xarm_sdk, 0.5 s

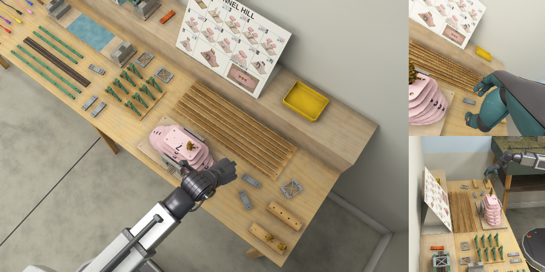R 731 -41 215, 3 5 -100, 98 -20 2, 47, tips 15 17 122, 24 80 123, 6 78 123, -9 30 76, -18 31 68. Base. Camera 459 -207 1386, 27 23 -93, 66 -75 0
arm.set_servo_cartesian([731.1, -40.8, 214.6, 178.6, -3.3, 78.8])
arm.set_gripper_position(429)
arm.move_thumb(15.1, 16.8, 122.1)
arm.move_index(23.8, 80.0, 122.8)
arm.move_middle(5.9, 77.6, 122.8)
arm.move_ring(-8.7, 29.9, 75.9)
arm.move_little(-18.1, 31.4, 67.6)
base.move(0.0, 0.0, 0.0)

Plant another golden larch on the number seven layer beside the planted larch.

arm.set_servo_cartesian([719.3, -175.4, 159.8, 180.3, 5.6, 65.2])
arm.set_gripper_position(419)
arm.move_thumb(15.3, 16.6, 122.4)
arm.move_index(23.9, 78.8, 123.0)
arm.move_middle(5.9, 78.4, 123.5)
arm.move_ring(-8.5, 30.6, 77.1)
arm.move_little(-18.1, 32.7, 70.2)
base.move(0.0, -0.2, 0.0)
